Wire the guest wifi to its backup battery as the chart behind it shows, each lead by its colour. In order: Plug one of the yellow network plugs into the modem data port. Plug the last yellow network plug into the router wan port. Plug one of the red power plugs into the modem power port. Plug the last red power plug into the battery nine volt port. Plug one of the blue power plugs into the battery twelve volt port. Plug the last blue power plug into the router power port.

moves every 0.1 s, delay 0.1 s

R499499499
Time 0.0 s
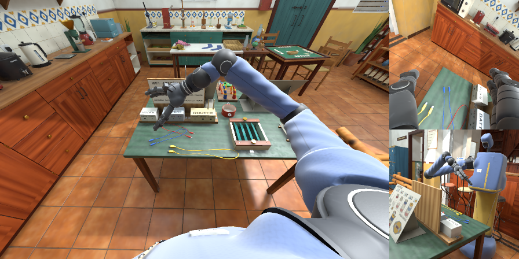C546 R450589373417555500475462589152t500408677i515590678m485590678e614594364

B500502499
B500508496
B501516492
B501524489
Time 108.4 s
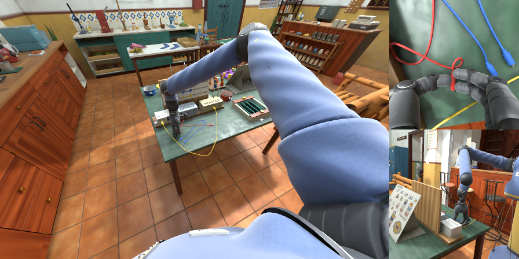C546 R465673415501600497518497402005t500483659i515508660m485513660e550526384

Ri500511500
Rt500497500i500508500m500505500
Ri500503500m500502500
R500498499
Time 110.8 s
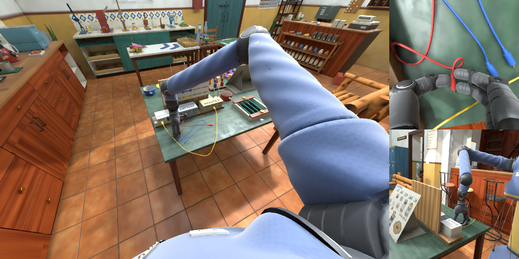C546 R465673415501600498518498402007t500482658i515507661m485515660e551529385

Rt500511495i500493495m500491496
Rt500518490i500487491m500485492
Rt500520487i500484489m500483490
R500500498t500519488
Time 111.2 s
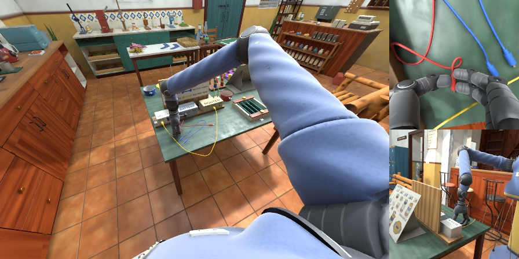C546 R465673415501600497518497402002t500485657i515507660m485513660e551529385

Ri500483490m500484491
hold
hold
hold
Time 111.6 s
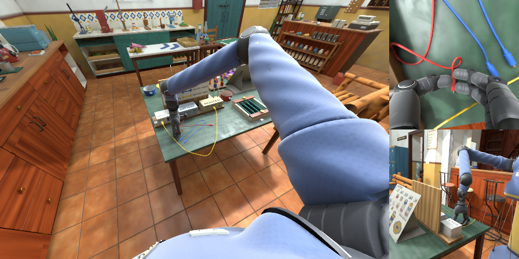C546 R465673415501600497518497402002t500485657i515507660m485512659e551529385

hold
R499497499
R499492499
R499485499
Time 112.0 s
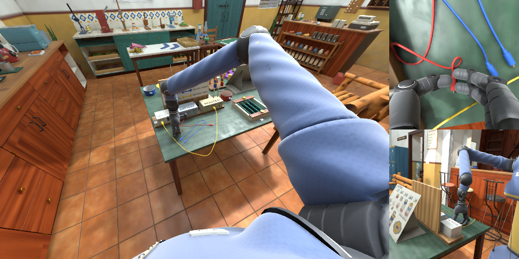C546 R465672415501600497518497402001t500485657i515506660m485512659e552528384

R499481498
R499486498
hold
Rt500520487i500483489m500484491
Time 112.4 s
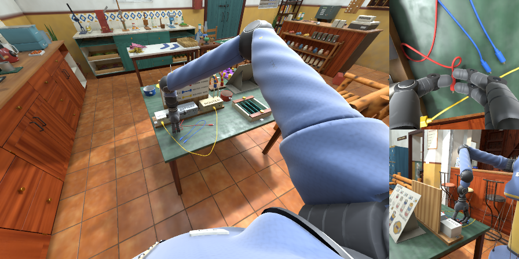C546 R465667415501600497518497402001t500485658i515506660m485511659e553525384

hold
hold
hold
hold
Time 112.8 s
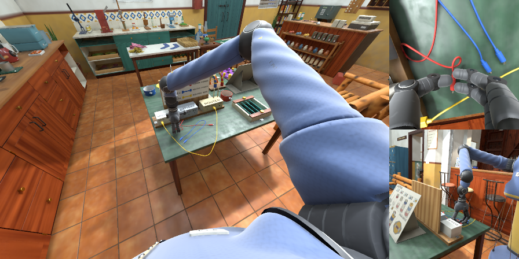C546 R465667415501600497518497402001t500485658i515506660m485511659e552525384

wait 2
R499498500500503501500
R498497501500508501500
R497495501499516502500
R495493502499522503500
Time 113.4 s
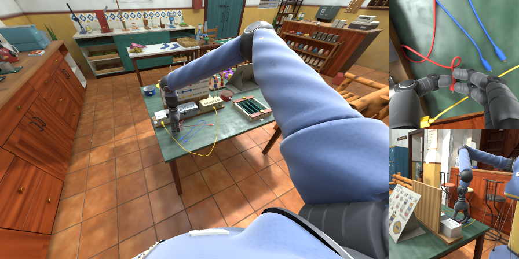C546 R464667415499600497509497400001t500485658i515506660m485511659e555527384

R495492503498525503500e511509501
R494493502498526503500
R493492503498526503500
R494493503497527503500
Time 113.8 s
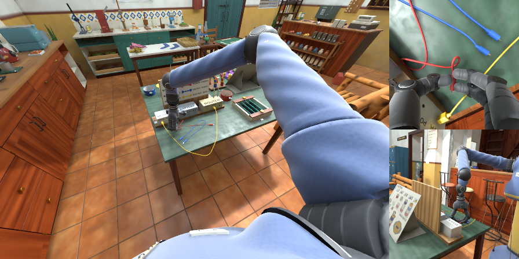C546 R462664417493600496471494404001t500485658i515506660m485511659e560530385

R494493502496527503500
R495493502496526503500
R494492503496526503500
R494492503495527503500e509511500
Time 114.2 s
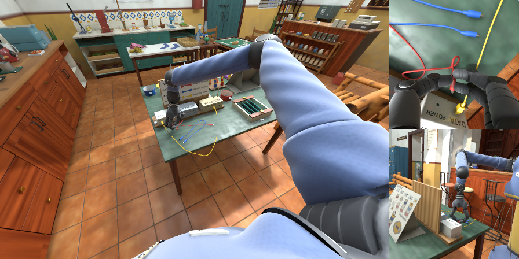C546 R459661418486599494436487424001t500485658i515506660m485511659e566536385

R495493503495526502500
R494494504495524502500
R493499506495519502500
R493503508497513502500
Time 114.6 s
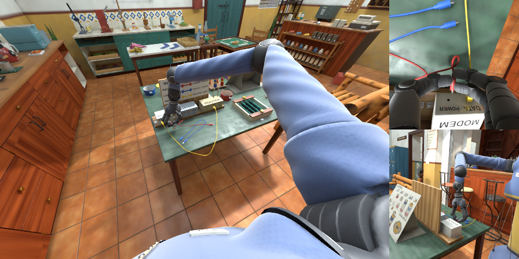C546 R457658420480598493413479455001t500485658i515507660m485511659e569540385

R494505508499507501500
R496504505
R498501502500500500500
hold
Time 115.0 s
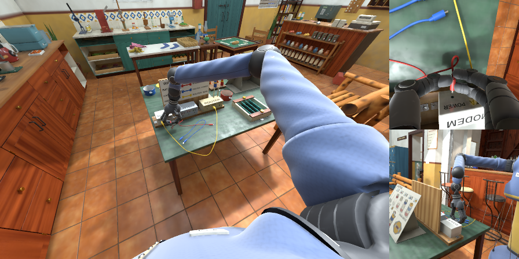C546 R455661423479597493410477464001t500485658i515507660m485511659e567543385

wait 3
R499499499
hold
R499499499
R499499502499498499500
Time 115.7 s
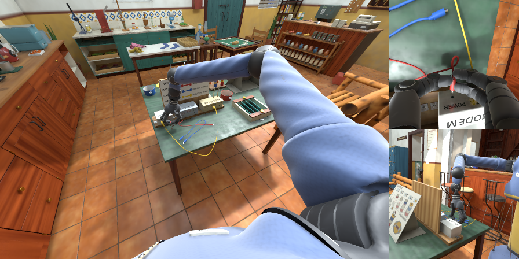C546 R455661424478597493410477463001t500485658i515507660m485511659e567543385

R498500504499496499500
R496499504499497499500
R497499503
R498498503
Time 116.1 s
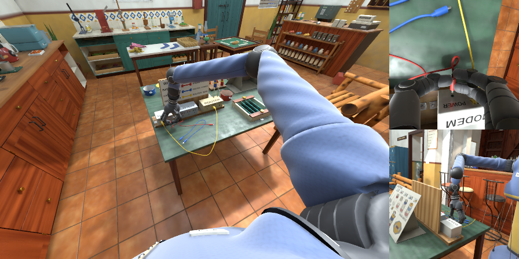C546 R454661425480597490411478460001t500485658i515507660m485511659e563543385

R498499503
R497499503
R497499503
R497499504
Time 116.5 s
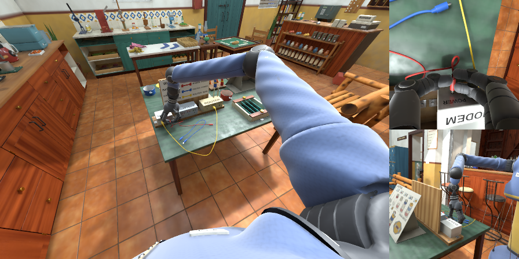C546 R453661427480597490411478460001t500485658i515507661m485511659e562543386

hold
R500499499
hold
hold
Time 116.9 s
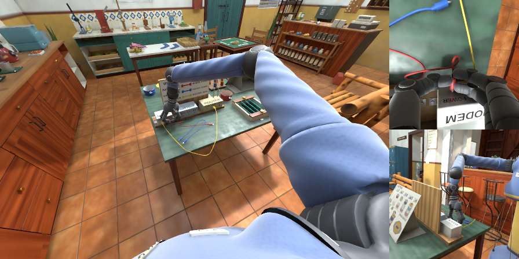C546 R453661428480597490411478460001t500485658i515507661m485511659e562543386

hold
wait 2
R499499499
R498498500
R498498502
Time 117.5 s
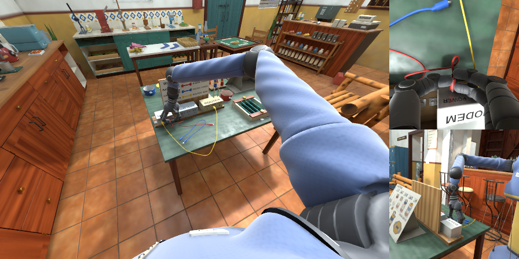C546 R453661427480597490411478460001t500485658i515507661m485511659e562543386

R497499504500499500500
R497499506500498500500
R496498507501498500500i500481488
R496498508501498501500
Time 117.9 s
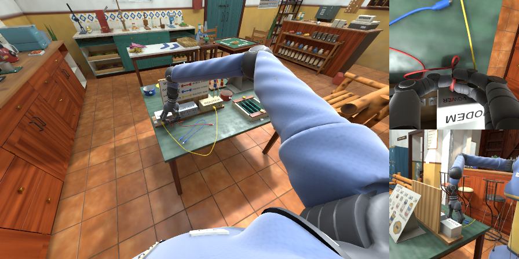C546 R453661429480597490412478459001t500485658i515507661m485511659e560543386

R496499508501497501500
R497499508
R496499508501499500500
R496499508
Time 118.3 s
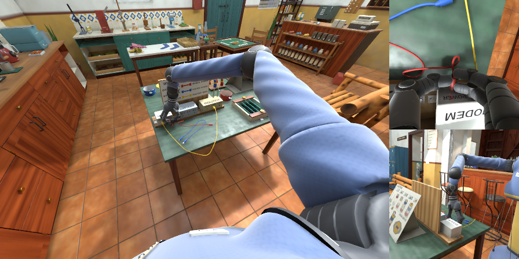C546 R452661430480597490413477456001t500485658i515507661m485511659e559543387

hold
hold
hold
hold
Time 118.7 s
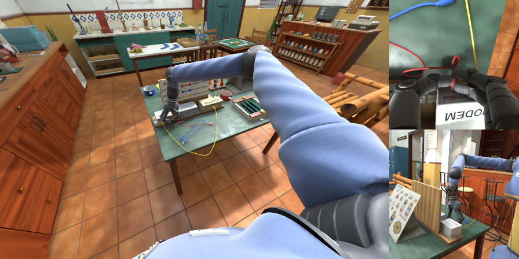C546 R452661430480597490413478455001t500485658i515507661m485511659e559543387

hold
hold
hold
hold
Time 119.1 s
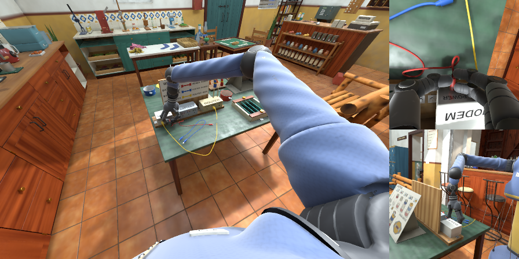C546 R452661430480597491413478455001t500485658i515507661m485511659e559543387

hold
hold
hold
hold
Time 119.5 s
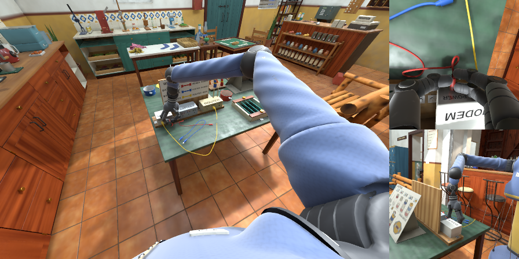C546 R452661430480597491413478456001t500485658i515507661m485511659e559543387

hold
hold
hold
hold
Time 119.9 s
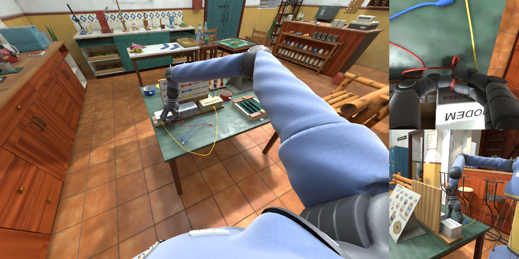C546 R452661430480597491413478456001t500485658i515507661m485511659e559543387

hold
hold
R498498504
R500498500
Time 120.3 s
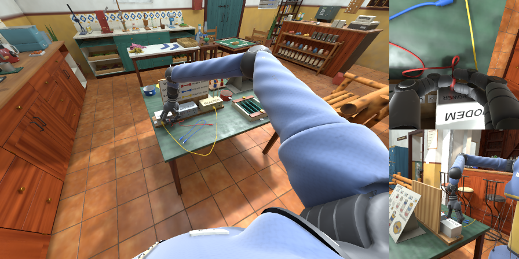C546 R452661430480597491413478456001t500485658i515507661m485511659e560543387

R500499499
hold
hold
R500499498
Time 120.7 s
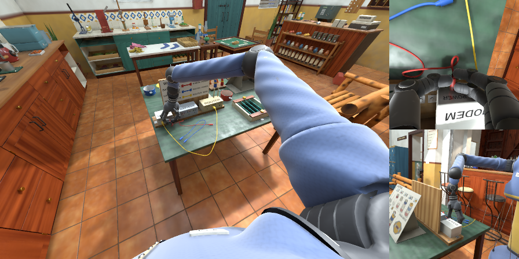C546 R453661429480597491413478456001t500485659i515507661m485511659e561543386

R500499497
hold
hold
R500498499
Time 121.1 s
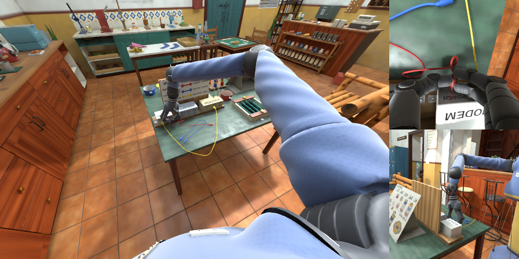C546 R453661429480597491413478456001t500485659i515507661m485511659e561543386

hold
hold
hold
hold
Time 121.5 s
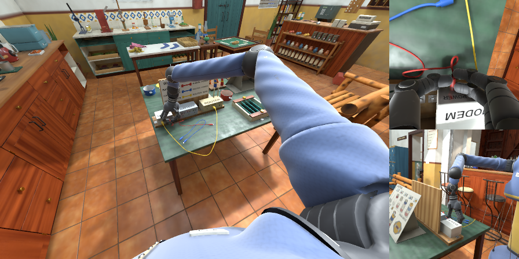C546 R453661429480597491413478455001t500485659i515507661m485511660e561543386

hold
hold
hold
Ri500482489
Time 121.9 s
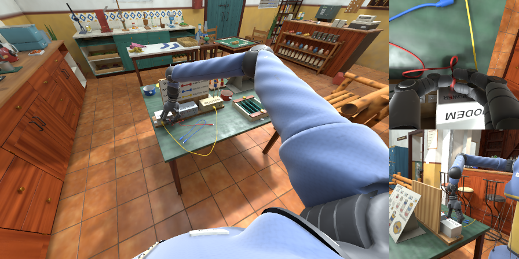C546 R453661429480597491413478455001t500485659i515507661m485511660e561543386

Rt500513491i500490492m500491494
Rt500500498i500505497m500503498
Rt500492501i500514499m500510500
Rt500490502i500515500m500511501
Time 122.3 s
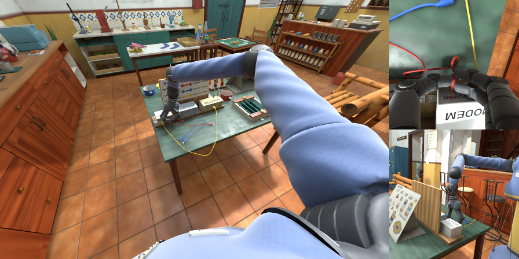C546 R453661429480597491413478455007t500484658i515513660m485514658e561543386

Rt500490502i500512500m500509502
Rt500497500i500505501m500504501
Rt500500499i500501500m500501500
Ri500499500
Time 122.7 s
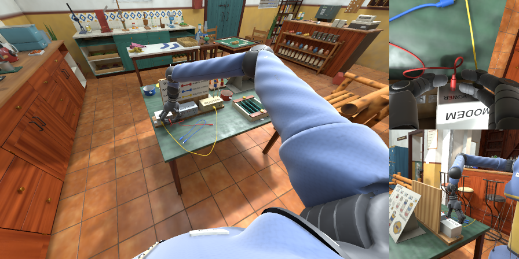C546 R453661429480597491413478455023t500476659i515523660m485522660e561543386

hold
Ri500499500
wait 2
R500495497
R502489494
R505479491500501500500
R508472489499503499500m500501500
